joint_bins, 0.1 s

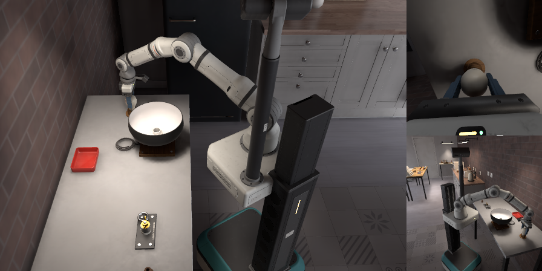R joints -27 58 65 0 57 -28, 675 311 74, 0 0 -100, -82 58 0, 57. Torso joints 568. Base. Camera -765 840 1191, 62 -42 -67, -54 -84 2

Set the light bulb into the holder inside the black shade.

128 124 131 130 127 123 122 128 128 128 128
